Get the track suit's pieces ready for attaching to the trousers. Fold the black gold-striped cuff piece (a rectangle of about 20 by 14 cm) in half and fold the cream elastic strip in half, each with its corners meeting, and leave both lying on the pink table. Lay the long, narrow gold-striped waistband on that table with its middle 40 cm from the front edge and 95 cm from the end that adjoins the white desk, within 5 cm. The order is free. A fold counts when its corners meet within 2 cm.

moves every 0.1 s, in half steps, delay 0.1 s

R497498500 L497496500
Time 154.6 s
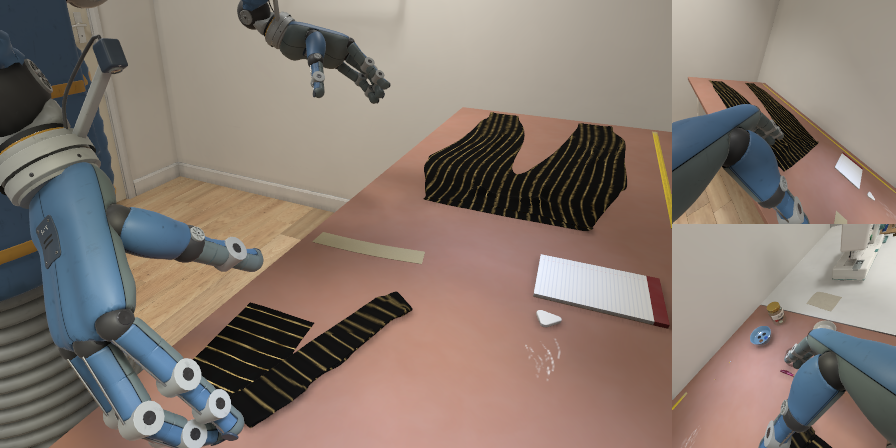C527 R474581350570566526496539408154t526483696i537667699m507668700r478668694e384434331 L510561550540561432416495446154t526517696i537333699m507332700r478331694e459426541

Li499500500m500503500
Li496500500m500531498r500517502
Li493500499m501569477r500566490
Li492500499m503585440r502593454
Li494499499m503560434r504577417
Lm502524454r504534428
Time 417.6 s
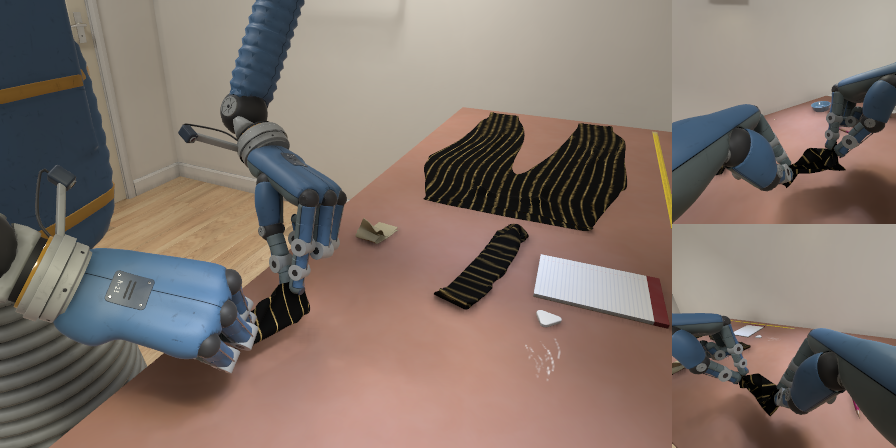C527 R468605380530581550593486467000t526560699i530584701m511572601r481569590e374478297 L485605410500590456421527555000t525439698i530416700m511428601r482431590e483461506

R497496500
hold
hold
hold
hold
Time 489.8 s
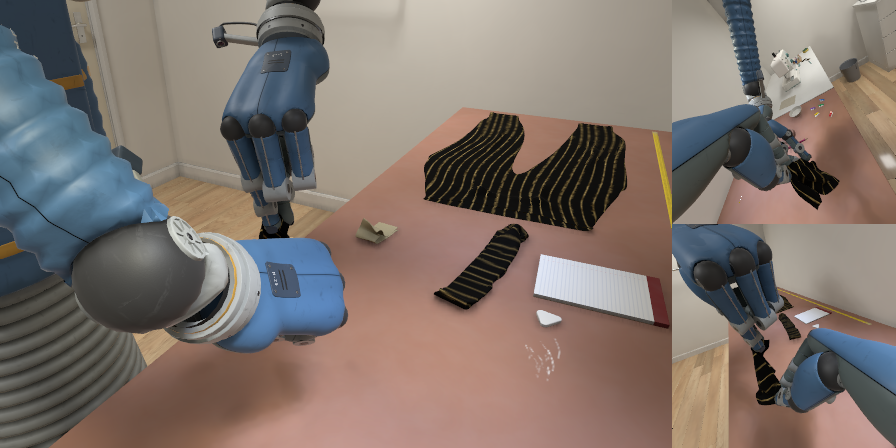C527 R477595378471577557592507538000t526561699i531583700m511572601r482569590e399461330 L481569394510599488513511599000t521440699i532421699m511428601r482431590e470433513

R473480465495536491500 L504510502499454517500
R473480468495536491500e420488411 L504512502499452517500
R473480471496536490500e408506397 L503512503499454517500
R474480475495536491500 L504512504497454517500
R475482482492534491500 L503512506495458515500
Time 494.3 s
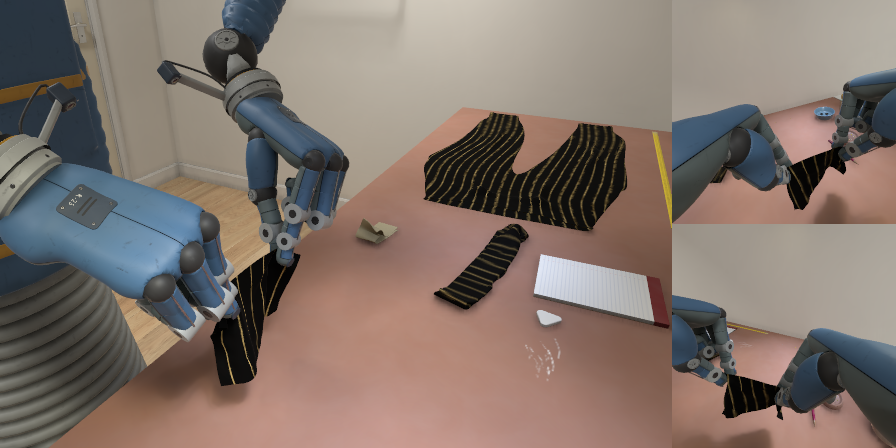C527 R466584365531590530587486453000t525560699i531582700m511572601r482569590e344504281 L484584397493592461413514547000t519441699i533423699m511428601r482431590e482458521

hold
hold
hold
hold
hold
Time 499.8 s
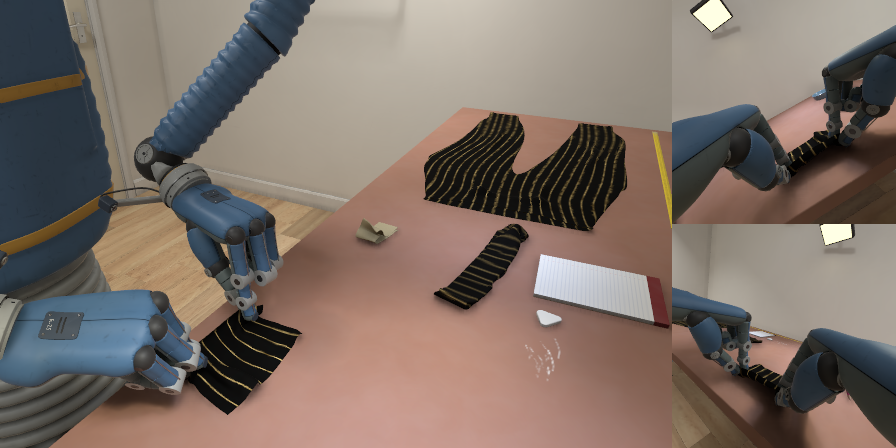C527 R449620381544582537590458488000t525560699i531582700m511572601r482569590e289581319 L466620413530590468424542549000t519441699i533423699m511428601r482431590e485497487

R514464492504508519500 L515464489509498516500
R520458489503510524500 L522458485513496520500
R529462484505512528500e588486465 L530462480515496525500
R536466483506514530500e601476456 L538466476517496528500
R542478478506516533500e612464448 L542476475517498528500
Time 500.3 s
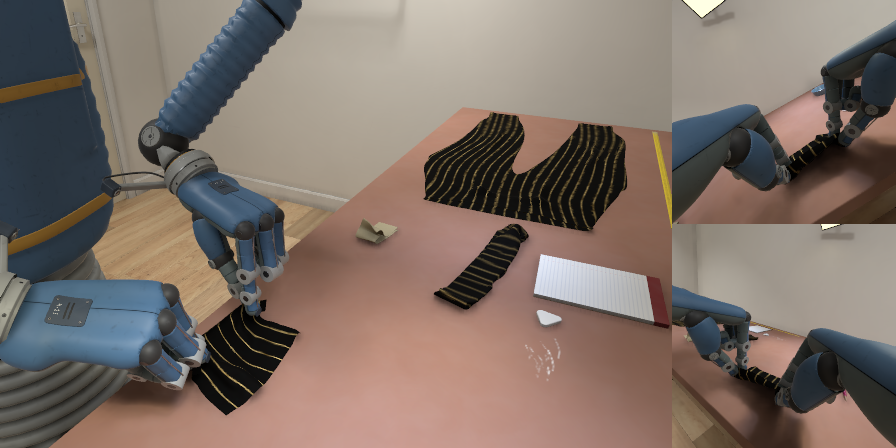C527 R451616379537586537593468482000t525560699i531582700m511572601r482569590e296581318 L468616411521594474420532550000t519441698i533423699m511428601r482431590e485485490

R543488476507516531500e612456448 L545484472516498526500
R542496478506514530500e605454452 L542494475513498526500
R539506477506512527500e595452455 L541502476512496525500
R535514479506512524500e585452459 L536510477512496522500
R530518480506512521500e576452465 L533516480511498520500
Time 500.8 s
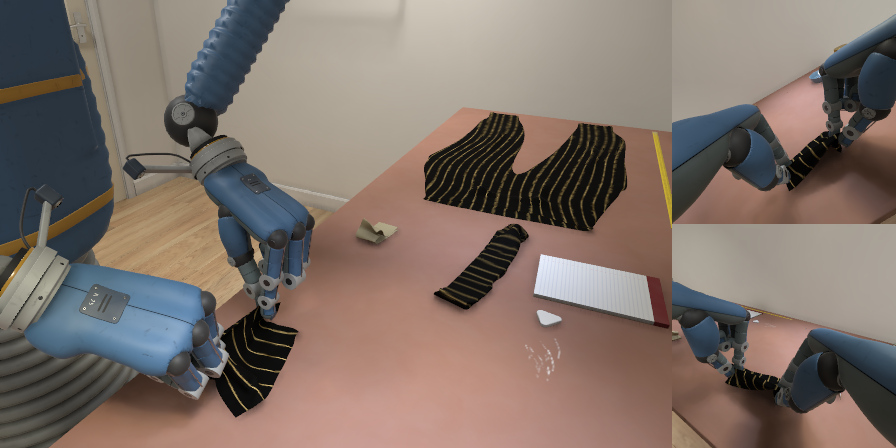C527 R458614375524590538595487472000t525560699i531582700m511572601r482569590e315574309 L474615407506599485415513551000t519440698i533423699m511428601r482431590e483469492

R525520483506510519500e562464475 L528518483509498516500
R520520487505506514500 L522518488507498513500
R516520491504504513500 L516518491505498512500
R512518495502502511500 L512518495505500509500
R509512497 L507512496503500506500
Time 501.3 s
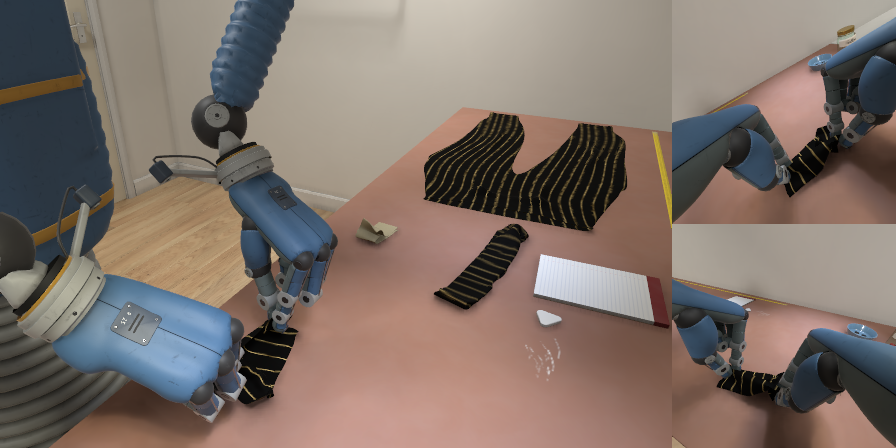C527 R463619372513590541594502466000t525560699i531582700m511572601r482569590e325568304 L480619403493599492413498550000t519440698i533423699m511428601r482431590e482466489

L504506499
hold
hold
R499498501
hold
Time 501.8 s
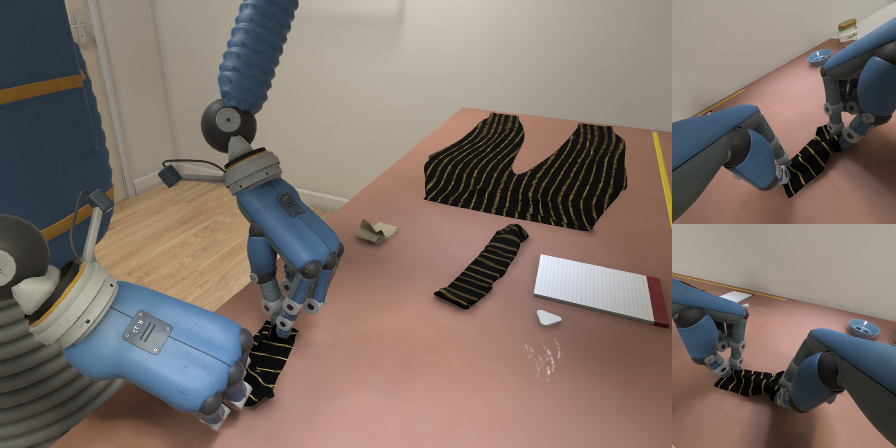C527 R464621371510591541594505465000t525560699i531582700m511572601r482569590e328568304 L481621403490599493414494550000t519440698i533423699m511428601r482431590e481466488

R499498501
hold
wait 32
R500480500503500494500e502484487 L500484503494500500500
R503462497506502489500e495470474 L504470504489500500500
R505440493509502483500 L508450506480500499500
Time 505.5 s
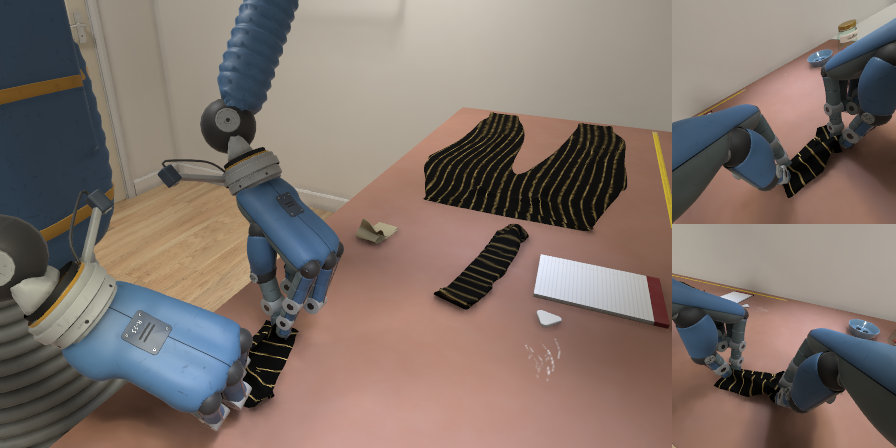C527 R464620371511590542594504465000t525560699i531582700m511572601r482569590e328568304 L481620403490599492414495550000t519440698i533423699m511428601r482431590e481466488

R505428490511504479500 L511436506475500499500
R507420490512504478500 L514428506470500500500e518516617
R509420489512504478500 L515424505467500500500
R512422489515504478500 L518426505466500504500
R512428486518504481500 L520430504464500506500
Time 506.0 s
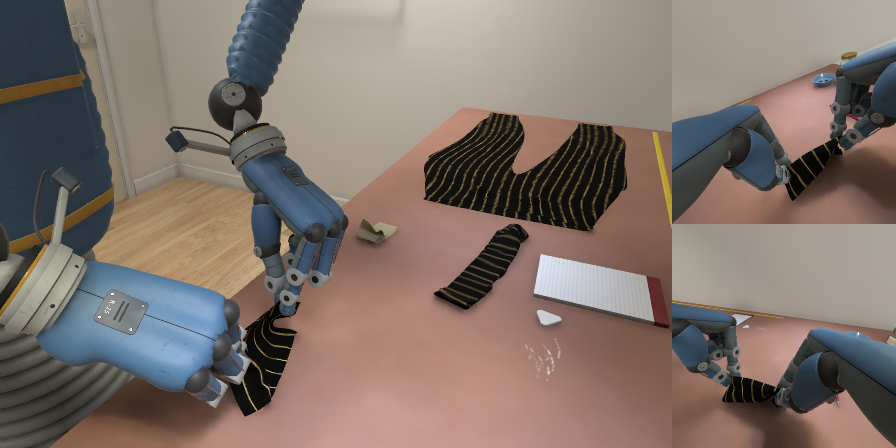C527 R466607370524585547593494463000t525560699i531582700m511572601r482569590e322563299 L483608402491597477414504550000t519440698i533423699m511428601r482431590e484466505

R515430484521502481500e476494492 L521434502464500509500
R515434484521502481500e478496493 L524436502464500509500
R516438482516502482500 L524438502463498510500
R515444486512502486500 L524442502466498510500
R516456494496502493500 L521450499476498503500
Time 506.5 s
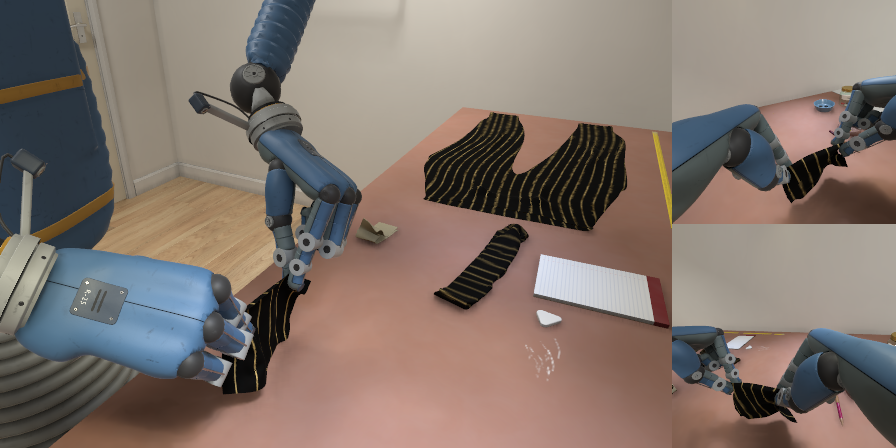C527 R470595367533576555591489461000t525560699i531582700m511572601r482569590e317561297 L487597401487590458413510549000t519440698i533423699m511428601r482431590e485472529

R516472499480504502500 L519458496489498497500
R514482503464504509500 L513472491508496488500
R515488505456504514500 L509482486522494482500
R514490506453504517500 L506490483531492477500
R514490506454504515500e598492518 L505492482535492476500e493414360
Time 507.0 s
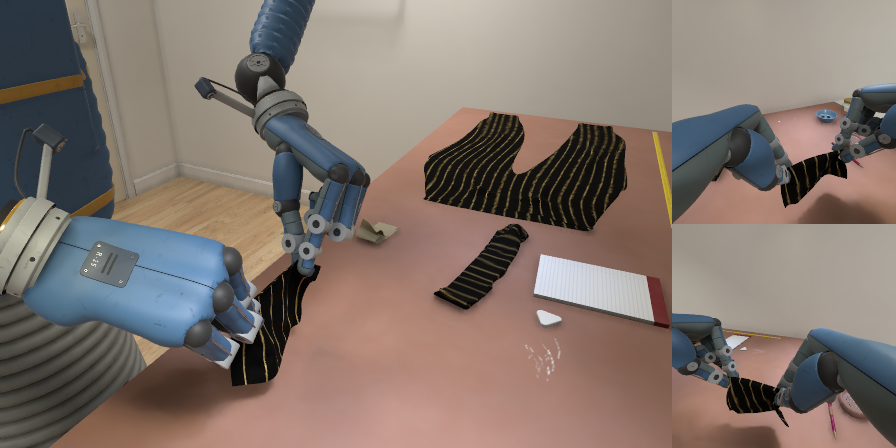C527 R473590366533584543591484461000t525560699i531582700m511572601r482569590e323560297 L491590400491588454413515546000t519440698i533423698m511428601r482431590e484472534

R510492505461504514500e586494519 L503494486532494479500
R507492505470502509500 L503496492526496484500
R506494503481500506500 L502496496517498489500
hold
R500496503
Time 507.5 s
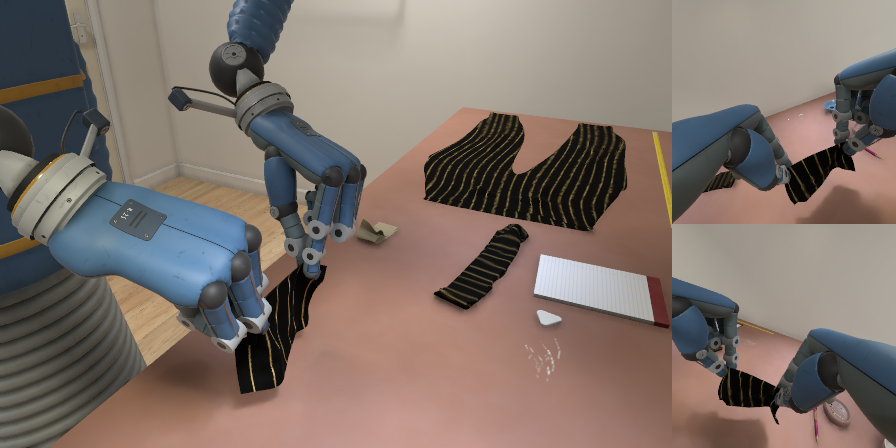C527 R475590365528593523591482463000t525560699i531582700m511572601r482569590e337559300 L492590398502595469413517546000t519440698i533423699m511428601r482431590e483459514

hold
hold
hold
hold
hold
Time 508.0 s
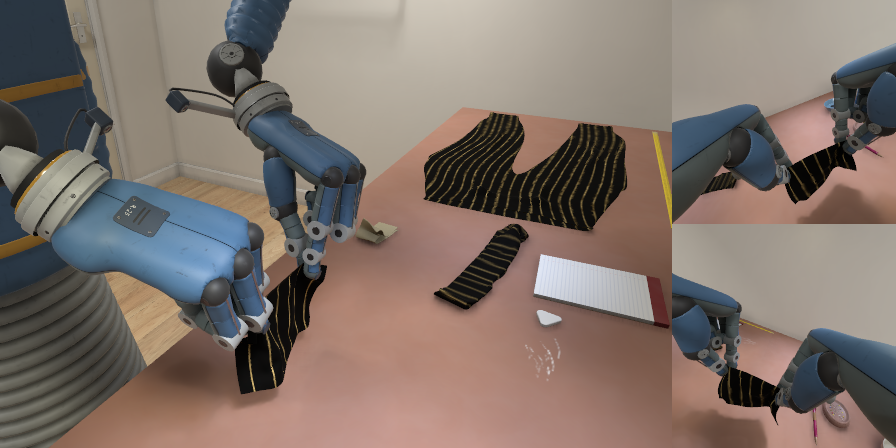C527 R475590366527594523591483463000t525560699i531582700m511572601r482569590e338558300 L493590398503596471413517546000t519440698i533423699m511428601r482431590e482458512

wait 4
R486502508500502503500 L484502509501500501500
R471506516501502504500 L470506517503500506500
R454510527503504509500 L454510527505500509500
R444512533504504510500e497496497 L445512532507500510500
R441514536504504513500e503484489 L439514534507500510500
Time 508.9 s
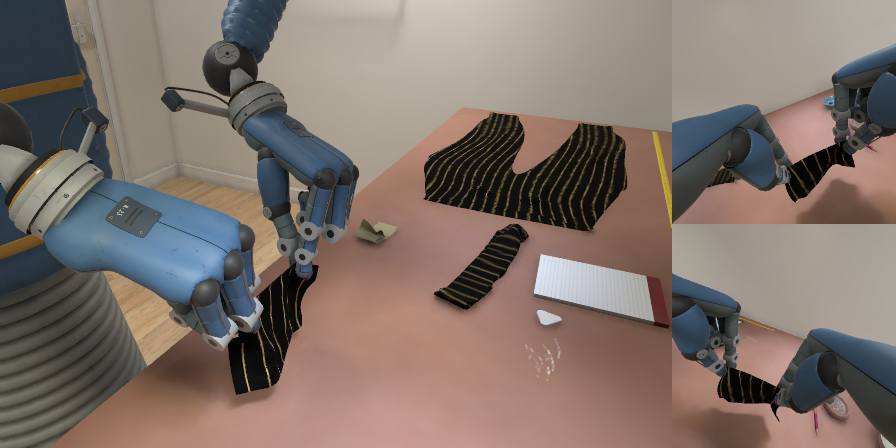C527 R471591368525594523591485462000t525560699i531582700m511572601r482569590e337559300 L489591401501596472413514547000t519440698i533423699m511428601r482431590e482457512

R445518535505504514500e506482489 L444518533507500513500
R470526520508502517500 L468526519508500514500
R498534504508502520500 L499534501511500517500
R526540487508500520500 L526540487511500517500
R542542478508500520500 L542542478509500519500
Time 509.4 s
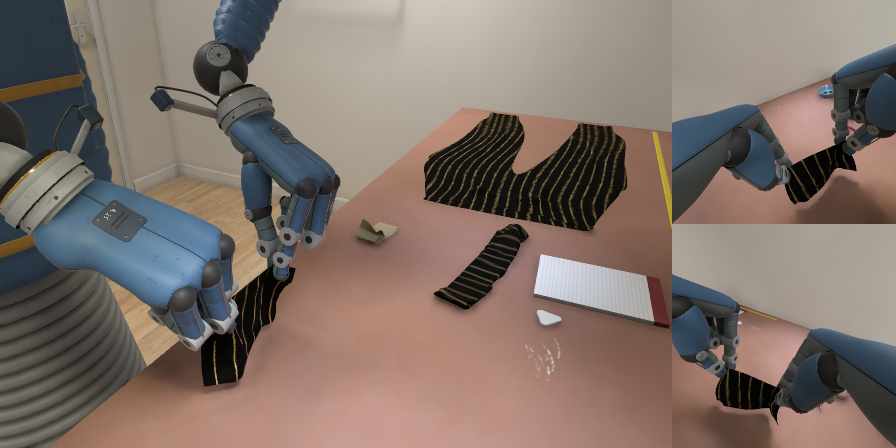C527 R464596372517595526591495459000t525560699i531582700m511572601r482569590e338557299 L481596405493597476412505547000t519440698i533423699m511428601r482431590e482457512

R549540474508500517500e543494512 L548540475508500517500
R548538475506500516500e542498516 L548536475508500514500
R548536475507500513500e539500516 L548534475507500513500
R545536475505500509500e538500517 L548532475505500509500
R545536475504502507500e535502517 L548532475504500507500
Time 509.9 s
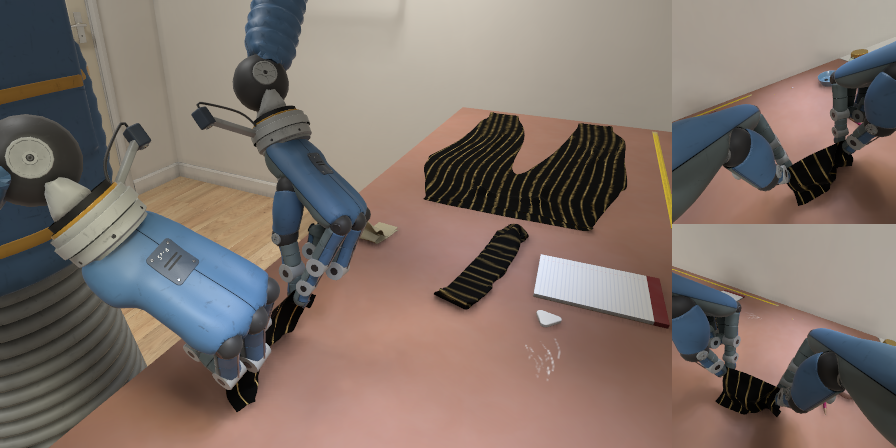C527 R472604368505595531591508460000t525560699i531582700m511572601r482569590e345555300 L490605400481597482412491547000t519440698i533423699m511428601r482431590e481456503

R545534475504502507500e535502517 L546534476504500504500
R546534476503502506500e537502520 L546534476503498506500
R546534476503502506500e539500521 L545534478504498504500
R542532478503502506500e536500521 L543532479503498506500
R536528480503500506500e533500521 L536526480504500504500
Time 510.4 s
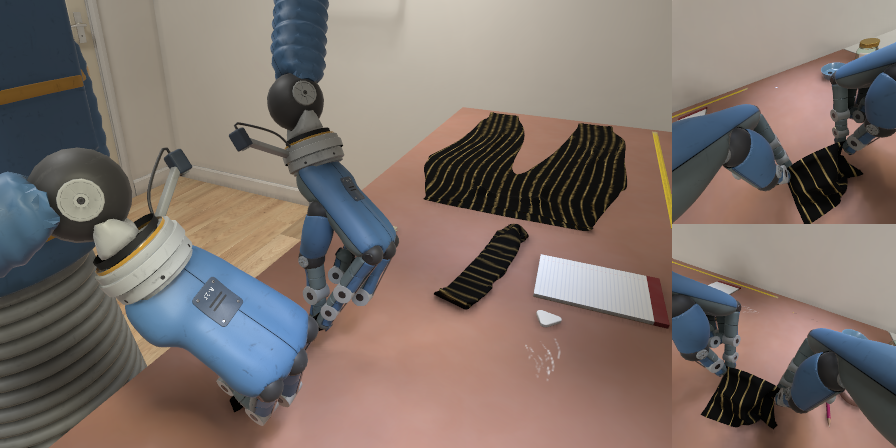C527 R480611364500594534590515460000t525560699i531582700m511572601r482569590e352555303 L497611396476596485413485547000t519440698i533423699m511428601r482431590e480457492

R525518485 L526516487
R514508492 L514506492
hold
hold
hold
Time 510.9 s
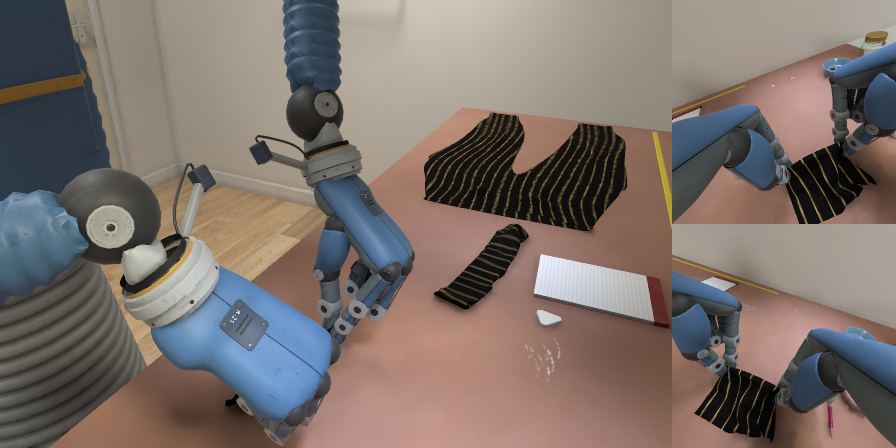C527 R485615361497593536590518461000t525560699i531582700m511572601r482569590e355555305 L502615393473595487413482547000t519440698i533423699m511428601r482431590e478458484

R499498501499502499500
hold
hold
hold
hold
hold
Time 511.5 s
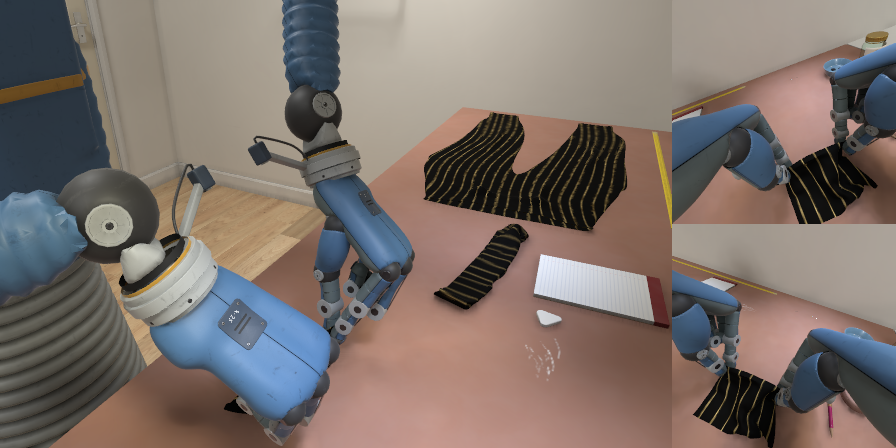C527 R485615361498594535590517460000t525560699i531582700m511572601r482569590e355555305 L502615393474596487413483547000t519440698i533423699m511428601r482431590e478458484

L497498503
L496498504
hold
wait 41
R499496501496496498500 L499498501500502497500
R500498503493490498500 L497498500500508494500
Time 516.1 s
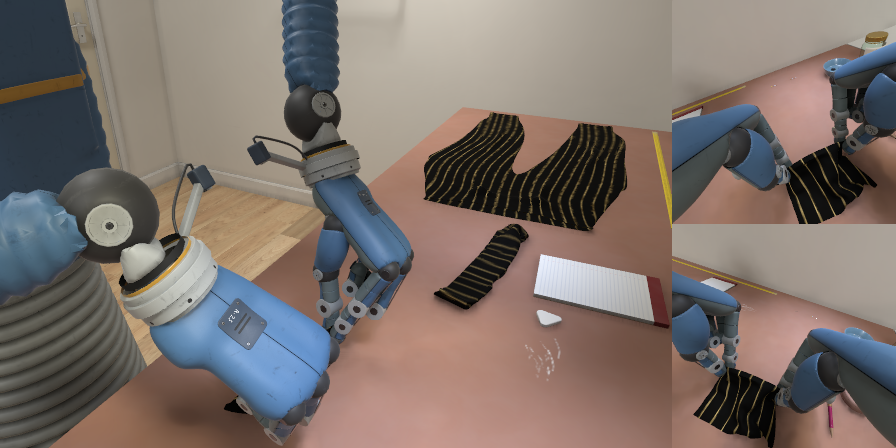C527 R485615361498594535590517460000t525560699i531582700m511572601r482569590e355555305 L502615394474596487413483547000t519440698i533423699m511428601r482431590e478458485

R501498504485482495500 L497500497502514487500
R503498506480474494500 L497500497503520483500
R504498507475468491500 L499502496504526477500e507524499
R505498506472466490500 L499502496505528476500
R505498506472466490500e518490502 L500502494504526477500
